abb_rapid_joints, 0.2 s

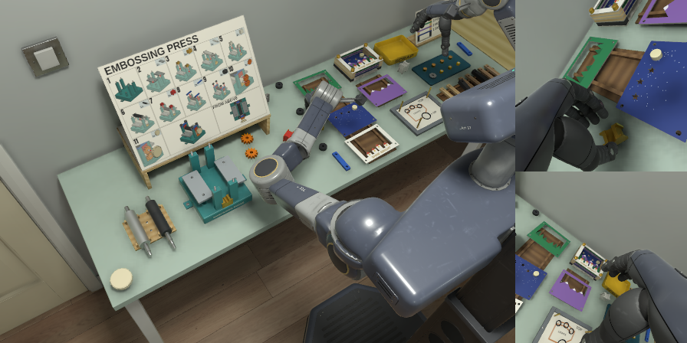R joints 68 92 -48 95 79 -99 22, 479 -350 334, 0 0 -100, 100 0 0, 96, tips 15 -12 123, 21 106 124, 4 106 125, -13 107 122, -28 104 102. L joints -1 69 -75 60 47 -59 30, 596 -111 48, 0 0 -100, -85 53 0, 33, tips 15 -23 124, 21 -71 125, 4 -71 125, -12 -71 122, -27 -73 109. Torso joints 528. Base. Camera -153 575 1124, 50 -30 -81, -51 -86 0
T_ROB_R: MoveAbsJ [68.1,91.6,-47.5,95.1,79.0,-98.5,22.3], vmax, fine, tool0;
T_ROB_R: g_MoveTo 96.0;
T_ROB_R: Set_thumb [14.9,-12.0,123.1];
T_ROB_R: Set_index [21.1,105.6,124.2];
T_ROB_R: Set_middle [3.9,106.3,125.3];
T_ROB_R: Set_ring [-12.5,106.7,121.6];
T_ROB_R: Set_little [-28.1,104.4,102.2];
T_ROB_L: MoveAbsJ [-0.6,69.3,-75.0,60.0,47.0,-58.6,30.1], vmax, fine, tool0;
T_ROB_L: g_MoveTo 32.8;
T_ROB_L: Set_thumb [15.2,-22.8,124.5];
T_ROB_L: Set_index [21.2,-70.7,125.3];
T_ROB_L: Set_middle [4.2,-70.6,125.1];
T_ROB_L: Set_ring [-12.4,-71.4,121.6];
T_ROB_L: Set_little [-27.3,-73.3,109.4];
Set_torso [528.0];
Set_base [0.0,0.0,0.0];

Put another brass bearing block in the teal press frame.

T_ROB_L: MoveAbsJ [-0.5,68.5,-75.2,59.7,46.4,-57.8,30.1], vmax, fine, tool0;
T_ROB_L: g_MoveTo 32.7;
T_ROB_L: Set_thumb [15.3,-22.6,124.5];
T_ROB_L: Set_index [21.2,-70.2,125.2];
T_ROB_L: Set_middle [4.2,-71.1,125.5];
T_ROB_L: Set_ring [-12.5,-71.4,121.7];
T_ROB_L: Set_little [-27.3,-73.2,109.4];
Set_base [0.1,0.3,0.0];
